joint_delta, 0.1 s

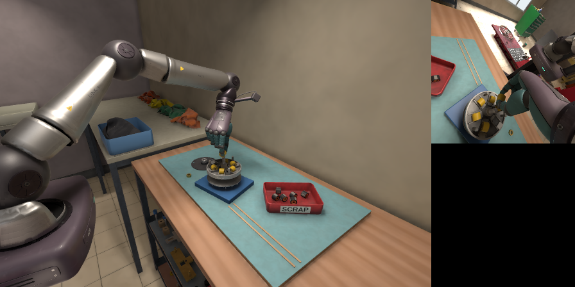R joints -40 60 -38 55 12 104 144, 557 155 173, 1 -1 -100, -71 -70 0, 4, tips 15 33 124, 16 60 125, 7 45 63, -10 43 56, -22 42 51. Torso joints 644. Base. Camera 273 -457 502, 35 84 -41, 92 -40 -3

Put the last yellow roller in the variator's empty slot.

R513544517404584579644496t501513496i502487496m500500500r500499500l501499501 B500500500
